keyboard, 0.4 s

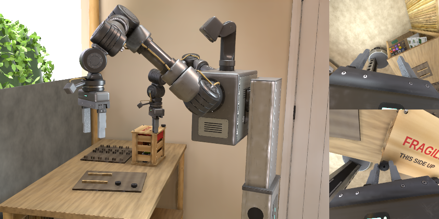R -42 414 1986, 0 100 0, -31 0 95, 27. L -205 235 1097, 1 100 0, -62 1 78, 80. Base. Camera 618, 0 15 99, 100 -2 0

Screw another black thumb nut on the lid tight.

R> q22 z11
